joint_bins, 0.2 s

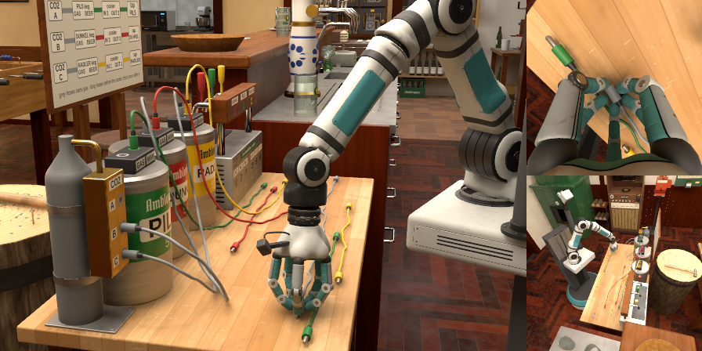R joints -64 26 113 12 36 121, 254 479 17, -6 15 -99, 40 -90 -16, 27, tips 0 -26 145, 18 -6 144, 11 16 144, -11 16 145, -18 -5 144. Torso joints 513. Base. Camera -281 1355 547, 56 -79 -27, -82 -58 0

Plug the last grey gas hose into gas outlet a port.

128 127 129 129 127 127 40 128 128 128 128 128 128 128 128 128 128 128 128 128 128 128 128 128 128 128
